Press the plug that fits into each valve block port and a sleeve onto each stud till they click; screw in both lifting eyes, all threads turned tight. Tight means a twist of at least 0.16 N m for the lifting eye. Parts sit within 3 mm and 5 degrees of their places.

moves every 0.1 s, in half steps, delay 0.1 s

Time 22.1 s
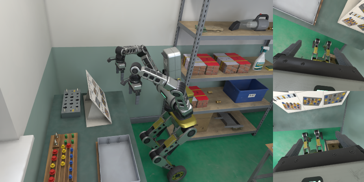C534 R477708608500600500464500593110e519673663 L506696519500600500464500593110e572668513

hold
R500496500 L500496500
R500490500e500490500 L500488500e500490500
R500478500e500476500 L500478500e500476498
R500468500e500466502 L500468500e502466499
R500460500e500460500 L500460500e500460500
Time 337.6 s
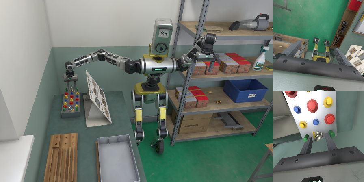C534 R372758630500600500406500467044e436686659 L611652542500600500402500480110e628625607

R500500500500392500500
R500500500500392500500
R500500500500392500500
R500500500500394500500
R500500500500422500500
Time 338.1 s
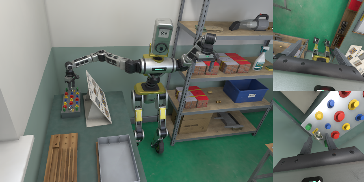C534 R372758630500600500479500402044e436688659 L611652542500600500402500480110e628625607

R500500500500464500500
hold
hold
R500500500500502500460
R500500500500500500460
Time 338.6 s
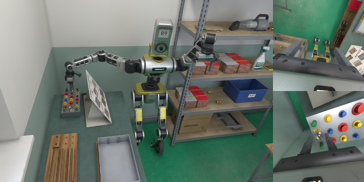C534 R372758630500600500515500401044e436689659 L611652542500600500402500480110e628625607

R500500500500500500471
hold
R498500500500510502500
R498500500500550502500
R498500500500588500500e497490495
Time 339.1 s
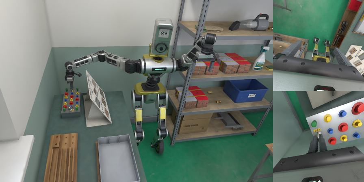C534 R372758630500600500512500401008e436689659 L612652542500600500402500480110e628625607

R498500500500604500500
R500500500500608500500
R500500500500608500500
R500500500500608500500
R500500500500608500500
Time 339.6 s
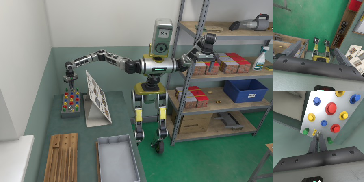C534 R372758630500600500435500424008e436687659 L611652542500600500402500480110e627626607

R500500500500608500500
R500500502500608500500
R500500502500608500500
R502500500500608500500e497482495
R502500500500608500500
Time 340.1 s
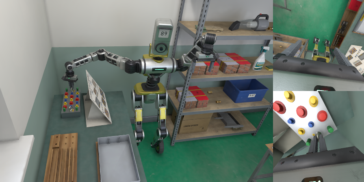C534 R372758630500600500403500526008e436685658 L611652542500600500402500480110e627626607

R502500500500606500500
R502500500500606498500
R502498500500608498500
R502498500500608500500
R502498500500608500500
